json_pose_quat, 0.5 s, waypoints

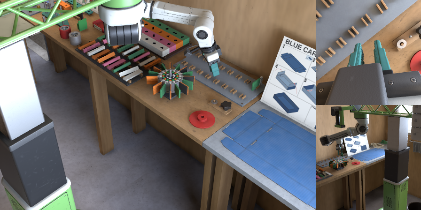R 775 -56 102, 24 -15 -96, -51 -86 0, 24. Base. Camera -415 -911 1161, 53 54 -65, 70 -71 -1
{"arm": {"position": [0.775, -0.056, 0.102], "rotation": [0.039, 0.954, -0.263, 0.139], "gripper": 0.024}, "base": [0.000, 0.000, 0.000]}

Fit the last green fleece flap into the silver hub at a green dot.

{"arm": {"position": [0.896, -0.180, 0.081], "rotation": [0.007, 0.985, -0.036, 0.171]}}
